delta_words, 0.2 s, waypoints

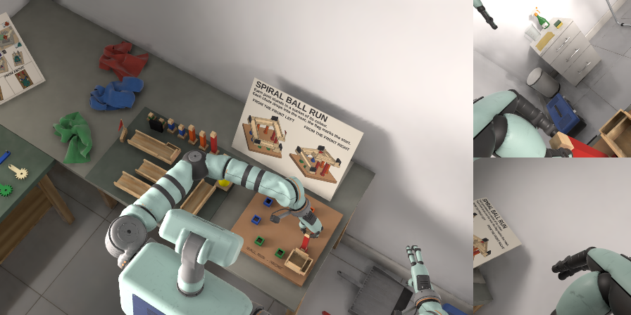R 486 1458 475, 1 82 57, 2 -57 82, 81, tips 13 -10 103, 18 89 104, 3 90 105. L 236 1595 623, 0 100 0, -85 0 53, 5, tips 13 -25 104, 13 -48 105, 5 -38 53. Base. Camera 2501, 1 87 49, 100 -1 0

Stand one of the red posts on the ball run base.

R right 0 tipaway 0t500500500i500500500m500500500 L down 7 tipaway 0 close 5t502485495i502513495m500500501 B500500500
